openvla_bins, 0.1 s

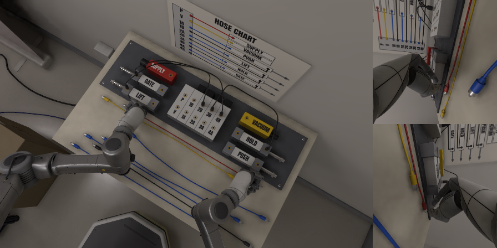R 254 215 1026, 73 26 63, 26 -96 9, 2, tips 16 37 133, 18 64 135, 7 47 79, -11 44 70. L -210 -60 1083, -38 -42 83, -75 66 -1, 0, tips 17 -39 134, 18 -60 135, 7 -47 80, -11 -43 71. Base. Camera 1087, 0 -23 -97

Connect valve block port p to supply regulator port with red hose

129 128 129 129 130 127 6 128 132 127 128 125 127 128 128 128 128 129 127 129 129 135 134 124 130 1 128 128 128 129 130 128 128 128 128 128 128 128 128 128 128
